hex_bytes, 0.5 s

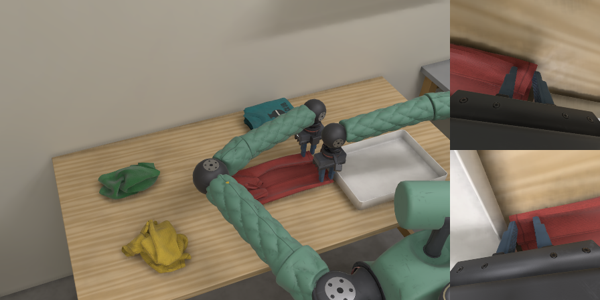R 369 1363 1299, 0 100 0, -94 0 -35, 30. L 318 1364 1436, -1 100 0, 93 1 36, 30. Base. Camera 1389, 0 68 73, 100 1 0

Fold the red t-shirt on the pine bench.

8067FA834800800800BA37F880D83E8077F980BBB1800800800
